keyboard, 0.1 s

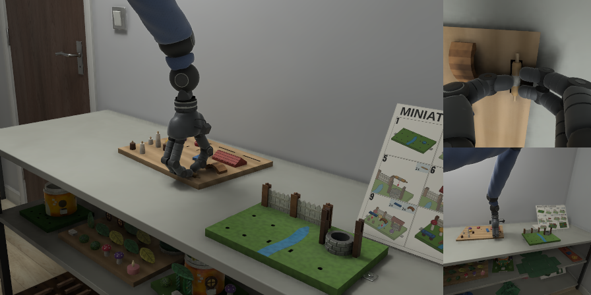R -78 455 1208, 5 100 4, -74 6 -67, 7, tips 0 -17 159, 15 12 160, -15 12 160. Base. Camera 475, 1 30 95, 100 -2 0

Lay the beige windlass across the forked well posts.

> r3 x7
